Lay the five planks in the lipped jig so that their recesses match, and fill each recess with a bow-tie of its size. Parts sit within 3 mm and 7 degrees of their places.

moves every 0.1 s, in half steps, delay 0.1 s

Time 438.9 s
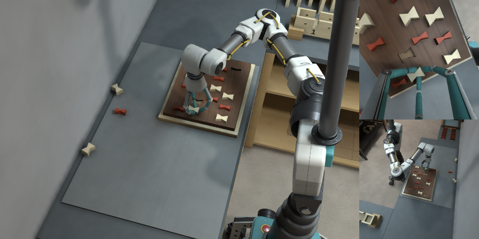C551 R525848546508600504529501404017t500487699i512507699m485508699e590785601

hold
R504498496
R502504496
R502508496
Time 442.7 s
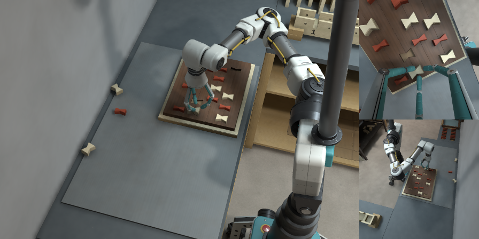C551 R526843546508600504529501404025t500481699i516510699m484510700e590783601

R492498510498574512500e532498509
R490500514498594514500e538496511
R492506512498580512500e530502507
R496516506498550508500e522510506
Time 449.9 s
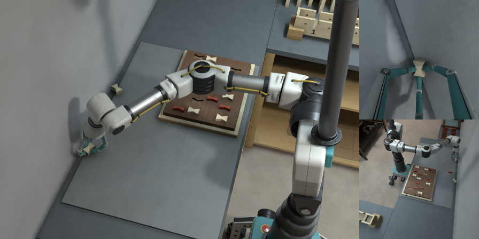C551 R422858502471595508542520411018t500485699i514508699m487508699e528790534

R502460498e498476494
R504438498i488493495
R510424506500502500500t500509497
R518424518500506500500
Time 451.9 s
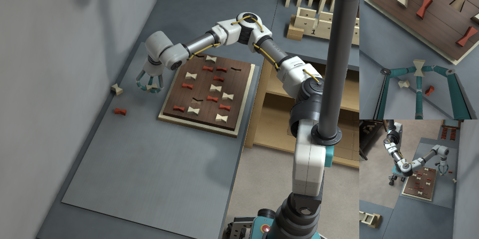C551 R482842574486597521474517405017t500486699i514508699m487508699e576783595

R598496614502534498500e601500544
R598498614504534500500e599504538
R598498612504534500500e597506532
R598498612504534500500e595506526
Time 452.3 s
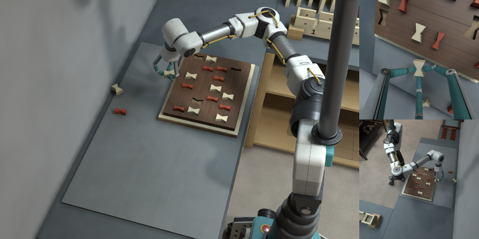C551 R497842592490596524457518411017t500486699i514508699m487508699e590783600

R598496612504534500500
R598498612504534500500i487491495m514492495
R594498608504532500500
R588500600504530500500
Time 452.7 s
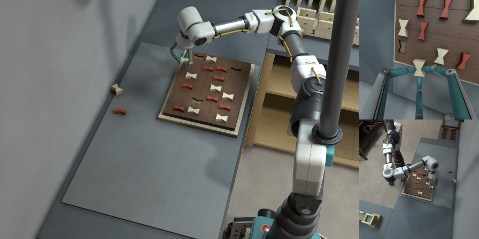C551 R514842612495596528440519422017t500486699i514508699m487508699e607784605

R570504579504524500500
R551512555504518500500
R527520529
R512522512
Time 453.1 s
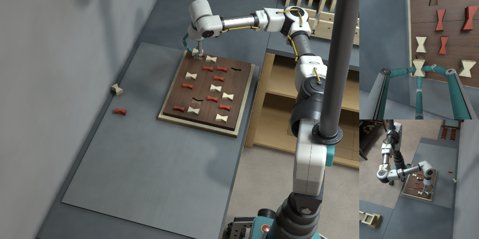C551 R526843626499595530430520432017t500486699i514508699m488508699e618785606

R504518502502502500500
R502512498
hold
hold
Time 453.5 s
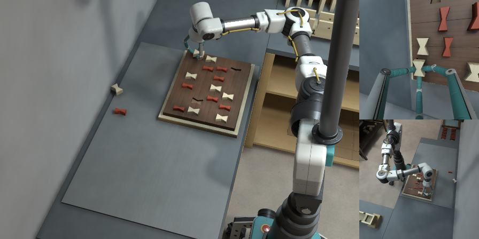C551 R527847627499595531429521433017t500486699i514508699m488508699e620786606

hold
hold
Ri486493495m512492495
hold
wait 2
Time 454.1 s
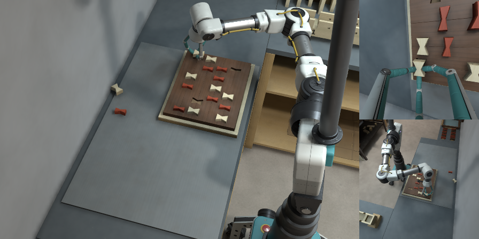C551 R527847627499595531429521433017t500486699i514508699m487507699e620786606

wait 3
R500496498498498502500
R500496496494498502500
R502496498492496502500
R504500498492496502500
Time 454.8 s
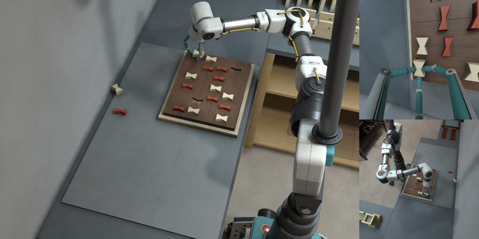C551 R527847627498596528429518432017t500486699i514508699m487507699e620786606

R502504498
R502510496
R500508496498500500500
R502506496
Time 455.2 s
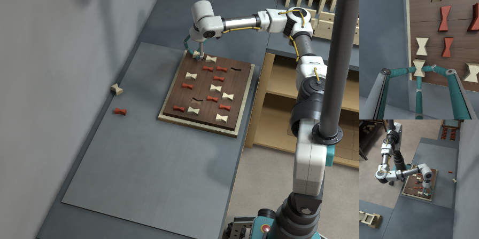C551 R527849627497597526430516430017t500486699i514508699m487507699e621786606

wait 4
Ri488492495m514493495
hold
hold
R502498496
R502494496
R502490496
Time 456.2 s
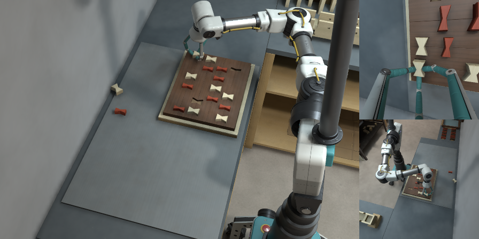C551 R527849627497597525430516430017t500486699i513508699m487507699e621786606

R504488496
hold
R504494496
R502500496
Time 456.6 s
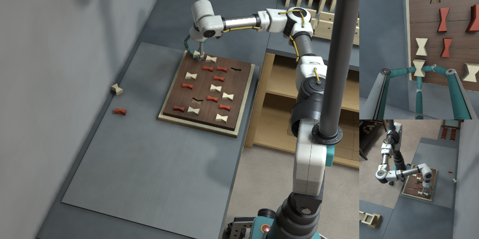C551 R527848626497597525430516430017t500486699i514508699m487508699e621786606

R502506496
R502508498
R502506498
hold
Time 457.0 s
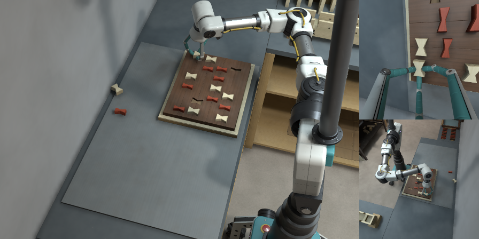C551 R527848626497597525430516430017t500485699i514508699m487507699e621786606

hold
hold
hold
hold
Rt500505498i494496498m507496498
